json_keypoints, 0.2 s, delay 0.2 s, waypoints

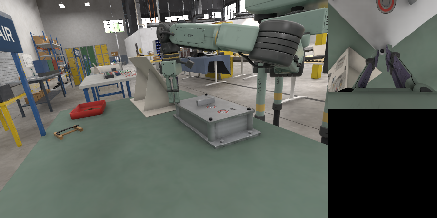R 579 -279 953, 0 0 -100, 89 45 0, 18. Base. Camera 1070 247 1139, -60 -74 -30, -75 65 -12
{"arm": {"points": [579.0, -279.1, 1073.3, 562.4, -287.4, 953.2, 596.3, -270.5, 953.3]}, "base": [0.0, 0.0, 0.000]}

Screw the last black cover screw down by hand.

{"arm": {"points": [582.3, -274.5, 1073.0, 578.5, -293.5, 953.1, 586.9, -256.6, 952.9]}, "base": [0.3, -0.4, 0.000]}
